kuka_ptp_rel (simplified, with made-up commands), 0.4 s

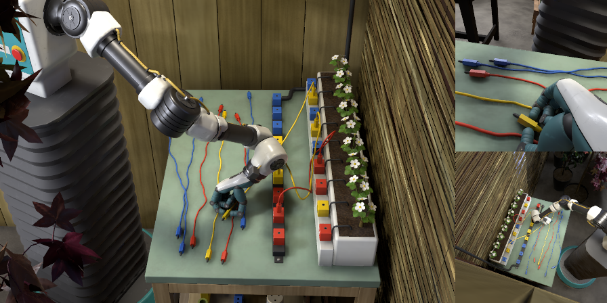R joints -26 59 66 88 -96 -122, 16 -566 -2, -44 -9 -90, -20 98 -1, 7, tips 19 28 105, 19 56 108, 7 43 74, -10 40 66, -21 39 59. Torso joints 439. Base. Camera -976 -1198 1242, 65 40 -65, 50 -86 -4

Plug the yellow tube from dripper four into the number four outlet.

GRIP(0.0)
SET_thumb({thumb_x 0.0, thumb_y 5.7, thumb_z -2.2})
SET_index({index_x 1.8, index_y -4.3, index_z -2.4})
SET_ring({ring_x 0.0, ring_y 0.0, ring_z -1.1})
